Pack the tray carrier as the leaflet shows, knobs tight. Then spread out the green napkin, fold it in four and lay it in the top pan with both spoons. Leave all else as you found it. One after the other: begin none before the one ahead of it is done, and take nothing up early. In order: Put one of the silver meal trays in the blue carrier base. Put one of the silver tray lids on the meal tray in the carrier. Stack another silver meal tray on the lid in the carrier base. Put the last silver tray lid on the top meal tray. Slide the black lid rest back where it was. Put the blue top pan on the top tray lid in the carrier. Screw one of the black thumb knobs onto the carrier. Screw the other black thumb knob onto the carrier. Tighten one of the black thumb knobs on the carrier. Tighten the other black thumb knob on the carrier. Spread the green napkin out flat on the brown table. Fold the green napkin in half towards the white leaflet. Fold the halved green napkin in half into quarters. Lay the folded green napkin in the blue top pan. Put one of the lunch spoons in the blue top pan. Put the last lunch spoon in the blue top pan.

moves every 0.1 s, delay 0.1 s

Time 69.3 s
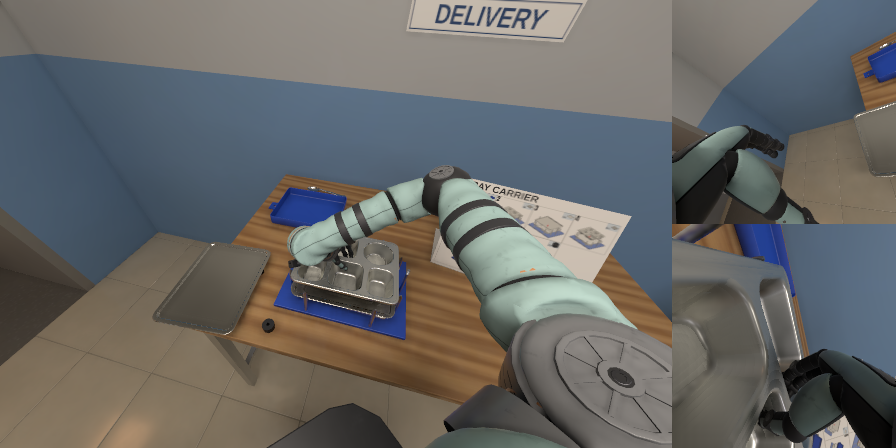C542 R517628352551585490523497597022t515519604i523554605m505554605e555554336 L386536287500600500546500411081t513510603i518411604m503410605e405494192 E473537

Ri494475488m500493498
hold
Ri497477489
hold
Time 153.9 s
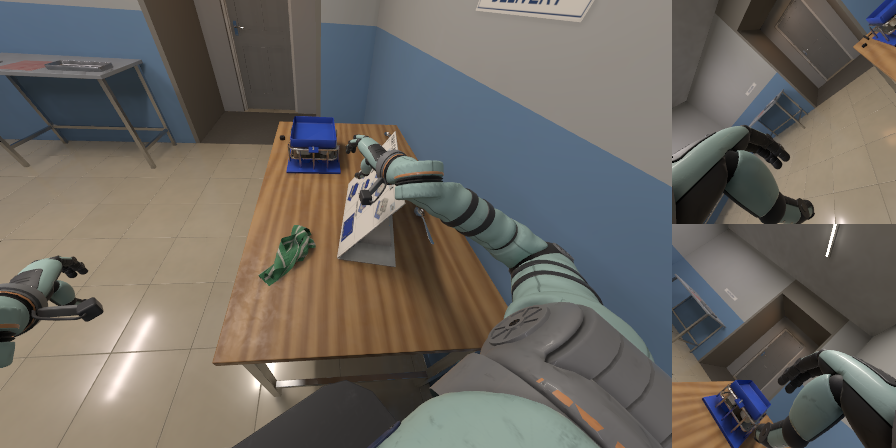C545 R506569372467574558463433564048t512509604i518570606m503569605e596582319 L393593290478594526560534428048t513491604i517431605m503430605e378562197 E465540

hold
hold
hold
hold
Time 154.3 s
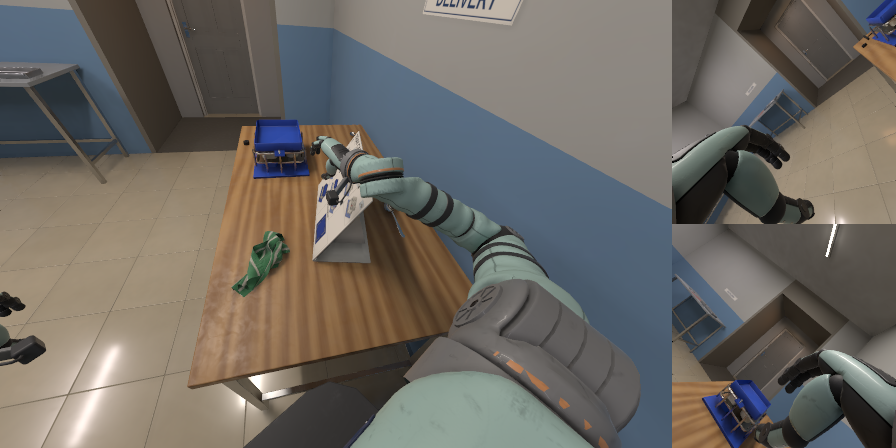C545 R497569372464574556459433562048t512509604i518570606m503569605e590582325 L389593283476594525565534432048t513491604i517431605m503430605e381562189 E462540

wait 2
R505499501500502500500
R512499503499505500500
R522499507498509500500
R530500510498513500500
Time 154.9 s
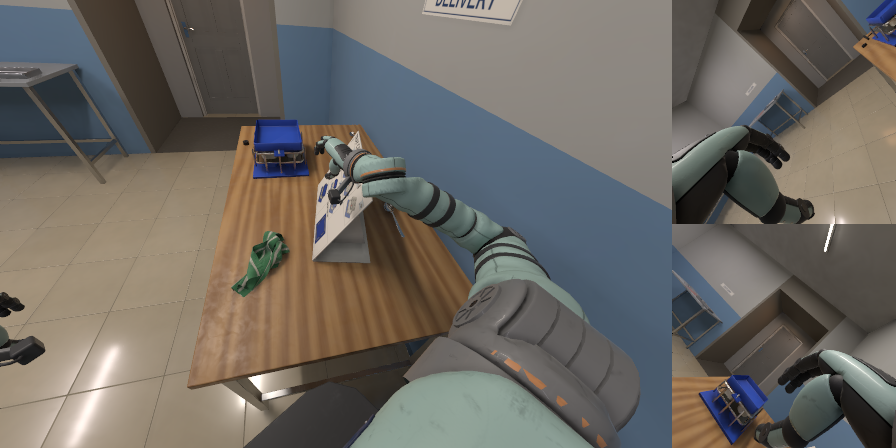C545 R502569374468575557464434566048t512509604i518570606m503569605e592582323 L389593283476594525565534432048t513491604i517431605m503430605e381562189 E462540

R536501513498515500500
R540501515497517499500
R542501515497518499500e509498493
R542500515497518500500
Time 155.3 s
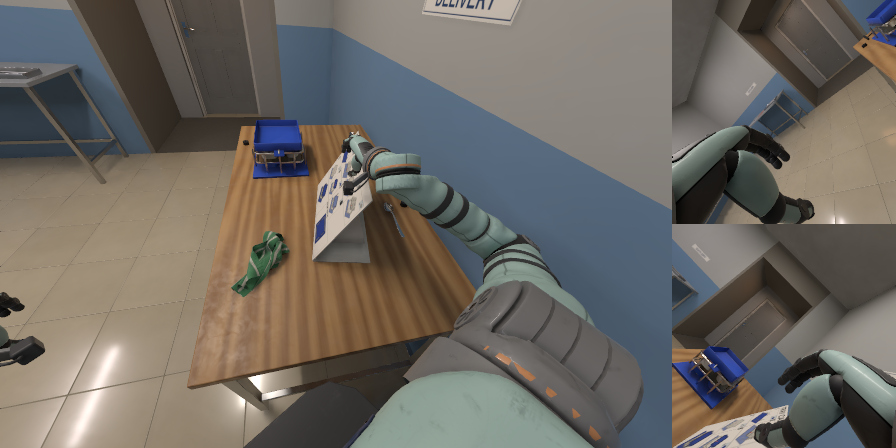C545 R520570381482578560481438576048t512509604i518570606m503569605e597583319 L389593283476594525565534432048t513491604i517431605m503430605e381562189 E462540

R541500515497518500500
R541501515497518499500
R542501516497518499500
R541500516497518499500e502499498
